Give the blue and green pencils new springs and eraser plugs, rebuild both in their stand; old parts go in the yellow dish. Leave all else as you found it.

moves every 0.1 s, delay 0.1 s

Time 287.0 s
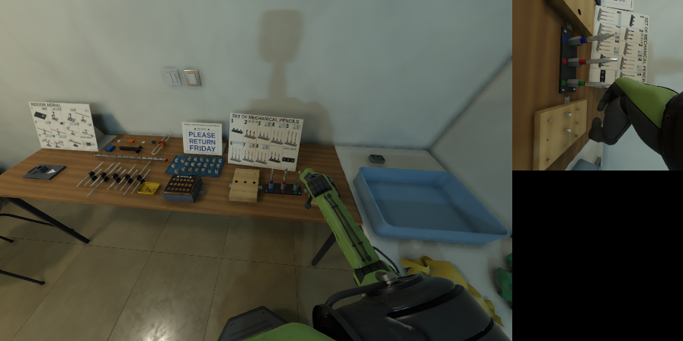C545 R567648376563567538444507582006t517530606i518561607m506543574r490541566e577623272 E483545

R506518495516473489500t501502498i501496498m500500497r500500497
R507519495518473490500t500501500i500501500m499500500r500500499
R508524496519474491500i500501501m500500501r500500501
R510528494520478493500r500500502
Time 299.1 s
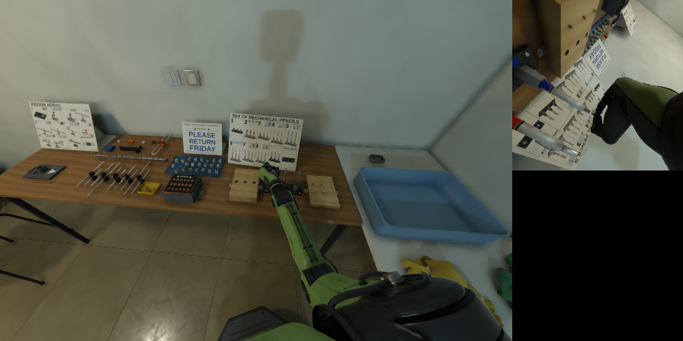C545 R519640398538506592408501538000t518537608i519552608m507545563r490543556e542632275 E483545

R500504500
R500503500
R500503500
hold
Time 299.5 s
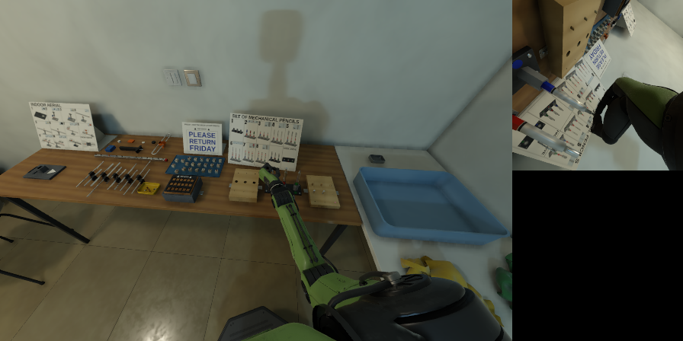C545 R519641398538506592408501538000t517537608i519552608m507545563r490543556e543632275 E483545

hold
R500503500
R500504500
R500505500
R500506500
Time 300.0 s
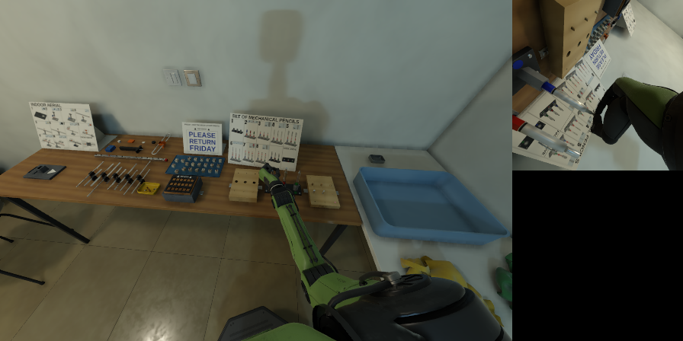C545 R519641398538505592408501538000t517537608i519552608m507545563r490543556e542632275 E483545

R501507500
R501508500t504525479i505479484
hold
hold
